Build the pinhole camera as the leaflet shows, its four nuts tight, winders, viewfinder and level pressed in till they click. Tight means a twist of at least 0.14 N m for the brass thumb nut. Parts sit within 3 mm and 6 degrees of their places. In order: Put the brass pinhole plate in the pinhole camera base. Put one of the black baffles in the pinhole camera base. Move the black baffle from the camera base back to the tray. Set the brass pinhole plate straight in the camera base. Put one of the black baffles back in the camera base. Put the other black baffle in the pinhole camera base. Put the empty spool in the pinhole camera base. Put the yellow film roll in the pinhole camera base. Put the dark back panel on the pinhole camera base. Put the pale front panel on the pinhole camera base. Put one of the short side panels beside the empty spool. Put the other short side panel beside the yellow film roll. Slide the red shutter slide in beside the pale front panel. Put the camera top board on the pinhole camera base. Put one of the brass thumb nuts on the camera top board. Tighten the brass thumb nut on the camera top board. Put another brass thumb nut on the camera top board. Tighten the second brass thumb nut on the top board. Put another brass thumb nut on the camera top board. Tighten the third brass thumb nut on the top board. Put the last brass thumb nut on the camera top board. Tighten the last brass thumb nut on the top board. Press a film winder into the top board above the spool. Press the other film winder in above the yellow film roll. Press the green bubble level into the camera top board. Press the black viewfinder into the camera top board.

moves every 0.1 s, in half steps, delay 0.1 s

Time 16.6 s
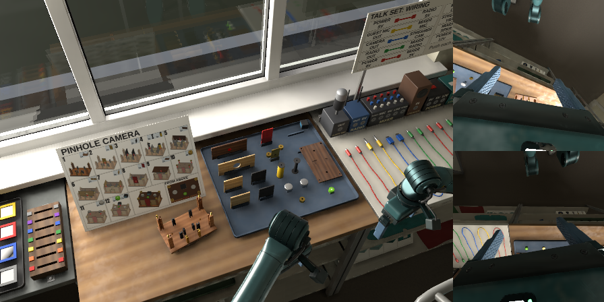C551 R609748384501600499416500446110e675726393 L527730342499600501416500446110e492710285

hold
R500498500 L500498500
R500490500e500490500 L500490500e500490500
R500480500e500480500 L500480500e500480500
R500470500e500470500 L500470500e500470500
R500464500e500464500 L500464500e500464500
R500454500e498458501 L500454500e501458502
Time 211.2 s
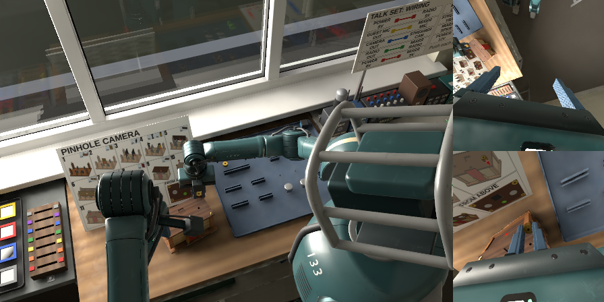C551 R475786434501600499600499504017e549732443 L466669322499600500472500404110e477648256

R498500501500608500500
R498500501500604500500
R500500500500606500500
R500498500500604500500
R500498500500590500500
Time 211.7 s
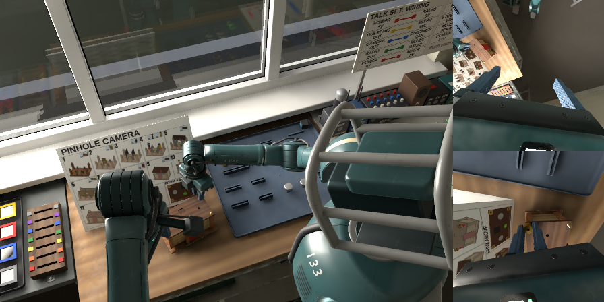C551 R475786434501600500558499419017e548738437 L466669322499600500472500404110e477648256

R500498500500574500500e496518473
R497498499500564500500e491532449
R500498500500544500500e491532447
R502498499500520500500
R499498498
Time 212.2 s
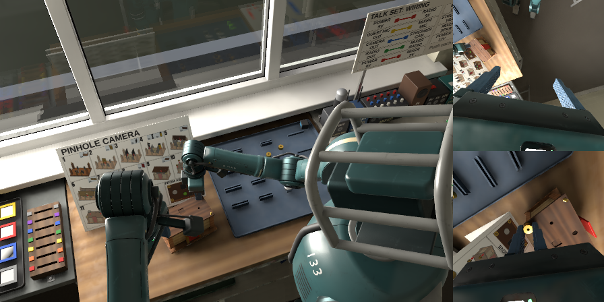C551 R475786435501600499505499400017e547745427 L466669322499600500472500404110e477648256

hold
R499498498500498500514
R499498498500488500510
R500498500500474500500
R500500500500444500500
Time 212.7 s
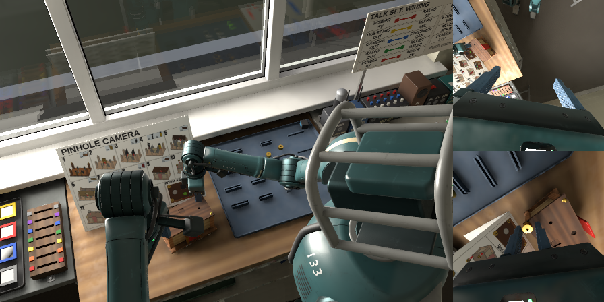C551 R475786434501600499510499401027e547745426 L466669322499600500472500404110e477648256

R500502500500412500500e508472545
R500500500500394500500e509456562
R503500501500392500500
R502500499500392500500
R502500499498392501500
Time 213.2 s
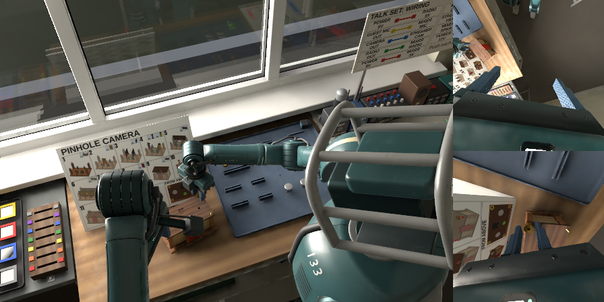C551 R475786434501600500581499442027e548738437 L466669322499600500472500404110e477648256

R502500499497392499500
R500500500500392500500
R500500500500390500500
R501500502500392500500
R503500501500392500500
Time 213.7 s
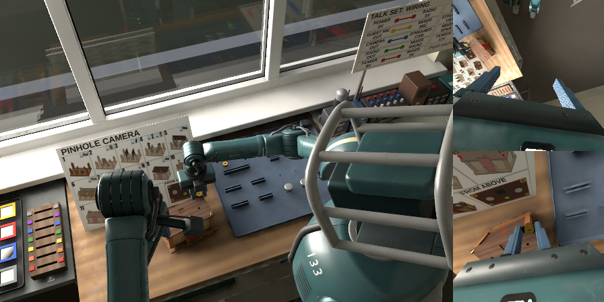C551 R475786434501600500588499547027e548730444 L466669322499600500472500404110e477648256

R503500501498390501500
R501500502498390501500
R501500502500390500500
R498500501500390500500
R498500501500392500500
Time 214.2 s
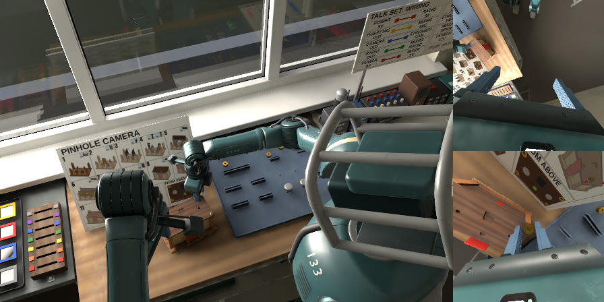C551 R475786435501600500516500599027e548726448 L466669322499600500472500404110e477648256

R500500500500392500500
R501498502500390500500
R501500502499390498500
R498500501500390500500
R498500501500392500500e497492504
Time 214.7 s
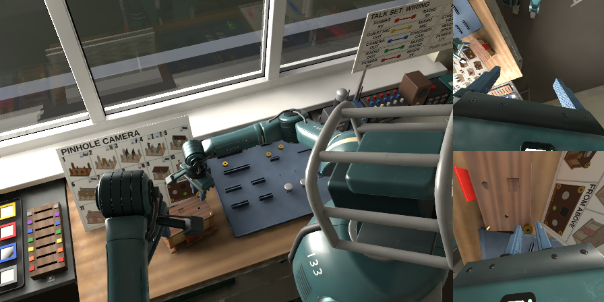C551 R475786435501600500419501558027e547720450 L466669322499600500472500404110e477648256

R498498501500392500500
R500500500499390498500
R500500500499390498500
R498500501498392501500
R498500501498392501500
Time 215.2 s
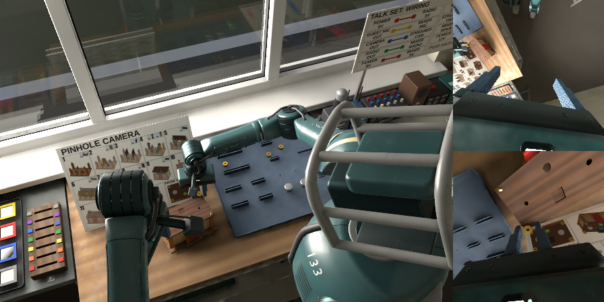C551 R475786435501600500407501462027e546717452 L466669322499600500472500404110e477648256

R499500498500392500500
R499500498500390500500
R499500498500390500500
R500500500500394500500
R500498500500418500500
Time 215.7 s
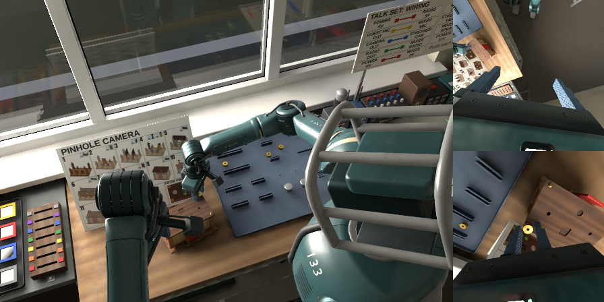C551 R475786435501600500472500404027e545715453 L466669322499600500472500404110e477648256

R500500500500450500500
R500500500500478500500
R500500500500494500500
hold
R500500500500500500473
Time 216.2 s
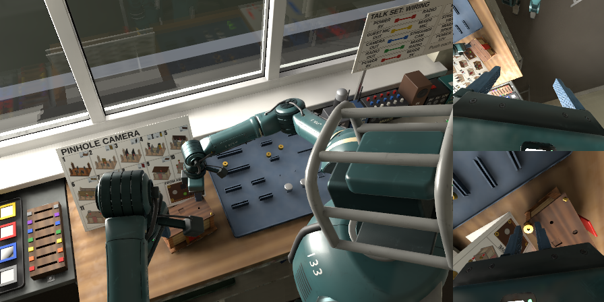C551 R475786435501600500505500400027e544713453 L466669322499600500472500404110e477648256

hold
hold
hold
R500500500500504500500
R500500500500536500500
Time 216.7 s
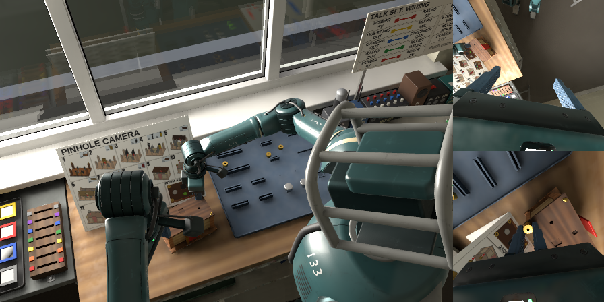C551 R475786434501600500505500400017e544713453 L466669322499600500472500404110e477648256

R500500500500576500500
R500500500500600500500
R500500500500604500500
R500500500500604500500
R500500500500606500500
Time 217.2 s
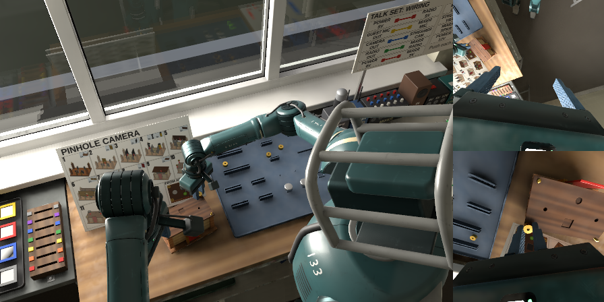C551 R475786435501600500435500424017e545715452 L466669322499600500472500404110e477648256

R500500500500606500500
R500500500500606500500e503518492
R499500498500606500500
R499500498500608500500
R499500498500606500500
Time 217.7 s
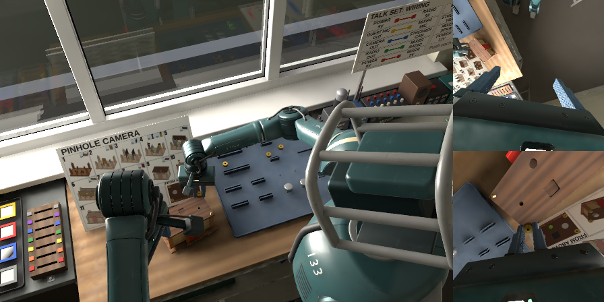C551 R475786435501600500401501511017e546719451 L466669322499600500472500404110e477648256

R499500498500606500500
R498500496500606500500
R498500496500604500500
R498500496500606500500
R498500496500606500500
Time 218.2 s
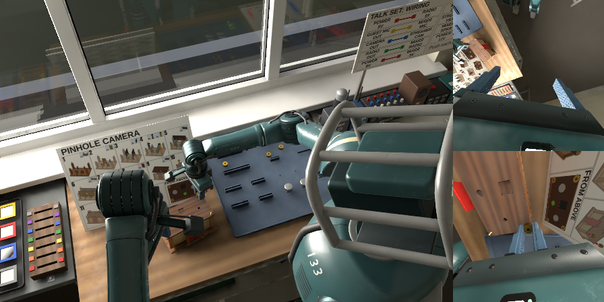C551 R476786435502600500463501593017e547723449 L466669322499600500472500404110e477648256

R498500496500606500500
R498500496500606500500
R498500496500604500500
R498500496500606500500
R496500497502606499500e501524484
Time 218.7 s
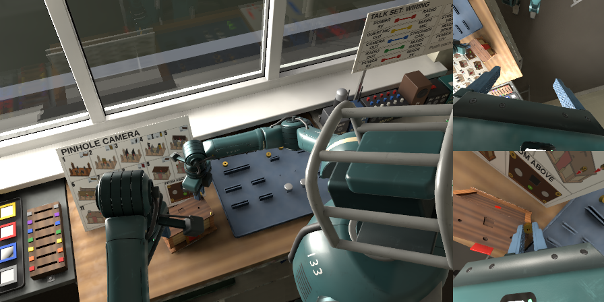C551 R476786434501600499548500588017e548726447 L466669322499600500472500404110e477648256

R497500499502606499500
R497500499500606500500
R499500498500606500500
R499500498500604500500
R499500498500606500500
